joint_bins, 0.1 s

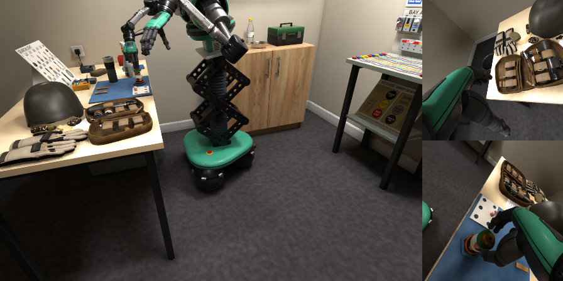R joints 105 38 -111 101 115 -41 -39, 457 -10 872, 0 -1 -100, 3 100 -1, 42, tips 15 18 124, 24 76 125, 6 75 125, -10 40 66, -22 39 59. L joints -12 54 56 133 54 -106 33, 346 478 1032, 0 1 -100, -85 -53 -1, 96, tips 15 12 123, 21 -106 124, 4 -106 125, -12 -107 122, -28 -104 102. Torso joints 230. Base. Camera 388 1541 1207, -19 -84 -51, -97 25 -5

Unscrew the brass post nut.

145 124 110 138 103 146 180 113 128 128 128 128 128 128 128 128 128 128 128 128 128 128 128 128 128 129 128 129 127 128 255 128 128 128 128 128 128 128 128 128 128 128 128 128 128 128 127 128 128 128
